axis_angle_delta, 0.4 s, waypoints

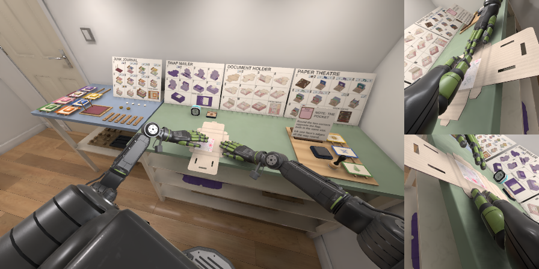R 537 125 752, 10 30 -95, 27 91 32, 32, tips 56 104 74, 27 146 94, 5 157 98, -17 147 95, -40 123 85. L 458 341 792, 21 -20 -96, -69 66 -30, 29, tips 55 -104 75, 27 -143 97, 4 -154 102, -17 -145 98, -40 -123 85. Base. Head 31 42. Camera 93 46 1319, 64 38 -67, 52 -86 0

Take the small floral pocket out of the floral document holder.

right position: 0.7 -4.0 -0.5; rotation: -0.90 0.43 0.11 1.5; gripper: 1.6; thumb: 0.0 0.0 0.0; index: -0.1 -0.5 0.5; middle: -0.1 -0.7 0.8; ring: -0.1 -0.4 0.5; little: 0.1 0.0 0.1
left position: 0.8 -3.8 0.0; rotation: 0.37 0.20 0.91 0.6; gripper: 2.9; thumb: 0.1 0.1 0.0; index: 0.0 0.0 0.1; middle: 0.0 0.1 0.1; ring: 0.0 0.1 0.1; little: 0.0 0.0 0.1
base: 0.0 0.0 0.0
